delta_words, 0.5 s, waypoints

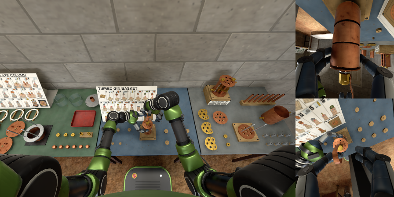R 22 721 324, 0 100 0, 94 0 -33, 53, tips 0 -36 145, 12 34 147, -12 34 146. L -1 850 318, 82 50 -29, 33 0 94, 58, tips 0 40 145, 12 -37 146, -12 -35 146. Base. Head 0 58. Camera 1000, 0 85 53, 100 0 0

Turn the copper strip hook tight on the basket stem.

R right 27 down 1 near 27 tipaway 0 close 1t500501500i500500500m500500500 L down 1 near 1 close 15t500473494i500523495m500522494 B500500500
